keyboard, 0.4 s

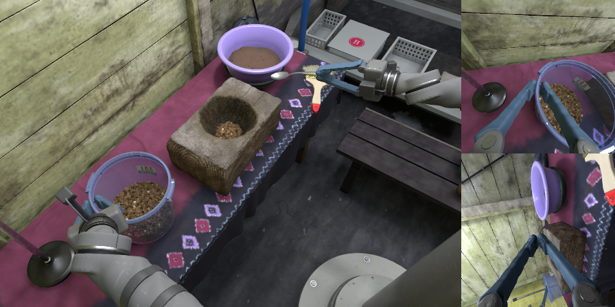R 237 645 726, -83 25 50, 21 97 -13, 1. L -320 691 353, -42 61 67, 85 0 53, 9. Camera 850, -2 81 58, 100 2 0

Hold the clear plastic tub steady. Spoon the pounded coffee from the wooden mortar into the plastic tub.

R> a58 r30 s43 k6 q8 l12 x1 L> x9
